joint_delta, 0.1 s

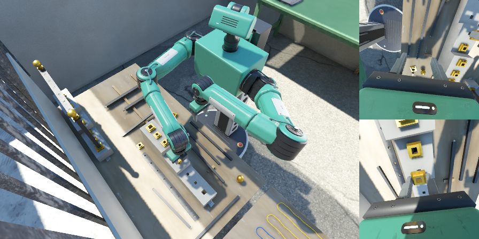R joints 95 -9 -92 68 -84 89 -13, 567 193 150, 0 0 -100, -100 1 0, 33. L joints 121 40 -96 133 -63 85 0, 366 122 261, 0 -1 -100, 100 0 0, 60. Torso joints 590. Base. Camera 805 517 1121, -34 -43 -84, -76 65 -3

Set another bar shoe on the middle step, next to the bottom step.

R500503500503500500500490 L500499500499500500501500 B500500500
